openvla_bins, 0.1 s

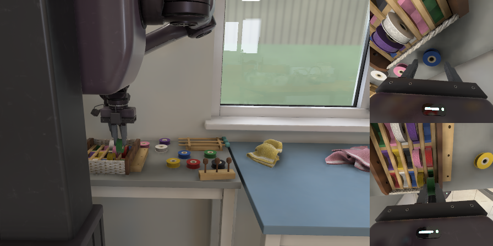R -226 65 898, -2 96 27, 100 2 0, 17. L -294 58 1144, 10 92 39, -75 -18 63, 68. Camera 411, 1 -96 -27

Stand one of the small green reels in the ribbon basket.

128 137 131 128 128 128 0 128 132 129 128 128 128 159
